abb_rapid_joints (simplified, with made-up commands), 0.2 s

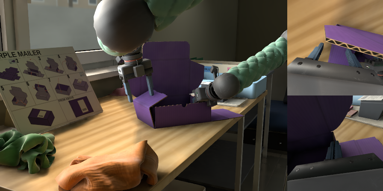R joints 50 7 -110 100 -15 -105 112, 563 172 62, 90 -12 -42, -13 -99 0, 2. L joints 6 58 -25 112 65 -82 24, 575 414 104, -3 -21 -98, -12 -97 22, 72. Torso joints 857. Base. Camera -462 1002 338, 85 -49 -19, -50 -87 0
T_ROB_R: MoveAbsJ [49.6,7.4,-109.8,100.0,-15.4,-104.6,112.0], v10, fine, tool0;
T_ROB_R: g_MoveTo 2.0;
T_ROB_L: MoveAbsJ [6.4,58.0,-25.1,112.1,65.4,-82.4,24.0], v10, fine, tool0;
T_ROB_L: g_MoveTo 72.0;
Set_torso [856.5];
Set_base [0.0,0.0,0.0];

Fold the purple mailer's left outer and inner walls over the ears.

T_ROB_R: MoveAbsJ [49.5,7.2,-110.6,98.9,-16.4,-104.0,112.5], v30, fine, tool0;
T_ROB_R: g_MoveTo 0.1;
T_ROB_L: MoveAbsJ [9.9,56.0,-31.2,115.1,52.7,-88.2,30.9], v150, fine, tool0;
T_ROB_L: g_MoveTo 68.9;
Set_torso [855.3];
